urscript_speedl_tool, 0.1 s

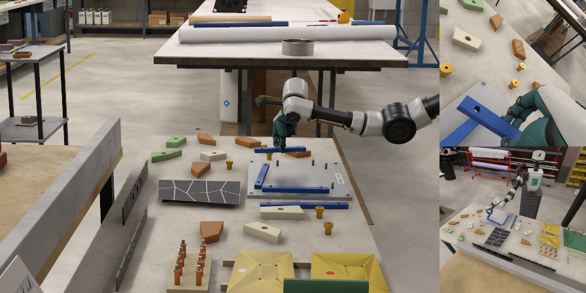R 197 605 2179, 0 100 0, -14 0 99, 15, tips 14 32 125, 24 62 125, 6 62 126, -10 43 56, -22 41 51. Base. Camera 1473, 0 27 96, 100 -1 0

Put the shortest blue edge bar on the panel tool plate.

speedl(in_tool([-0.003, 0.002, -0.001, 0.00, 0.00, 0.00]), a=5)
rq_move(253)
set_thumb([0.000, 0.000, 0.000])
set_index([0.000, 0.000, 0.000])
set_middle([0.000, 0.000, 0.000])
set_ring([0.000, 0.000, 0.000])
set_little([0.000, 0.000, 0.000])
set_base([-0.076, -0.037, -0.19])
